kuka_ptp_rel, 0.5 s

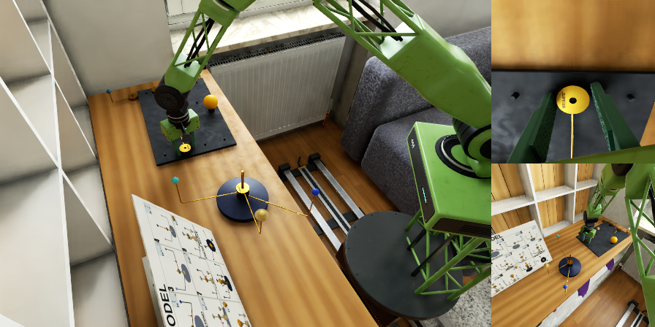R joints -2 52 97 0 32 45, 909 35 14, 0 0 -100, 67 74 0, 46. Torso joints 636. Base. Camera 573 723 786, 12 -65 -75, -98 -19 1

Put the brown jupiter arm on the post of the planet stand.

PTP_REL {A1 0.02, A2 0.04, A3 -0.02, A4 0.02, A5 0.01, A6 0.46}
GRIP(5.6)
